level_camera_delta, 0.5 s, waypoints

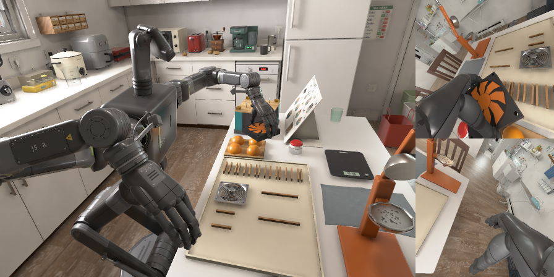R -95 384 370, 0 100 0, 85 0 -53, 96, tips 15 -12 123, 21 106 124, 4 106 125, -13 107 122, -28 104 102. L 206 518 1026, 0 100 -1, -46 1 89, 96, tips 14 19 120, 21 -113 120, 4 -112 124, -12 -112 119, -28 -103 103. Base. Camera 1452, -3 47 88, 100 6 0

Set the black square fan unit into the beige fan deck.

R500500500500500500500 L517476626500471501500t497486503i500513505m500511502r500508502l500499500 B500500500
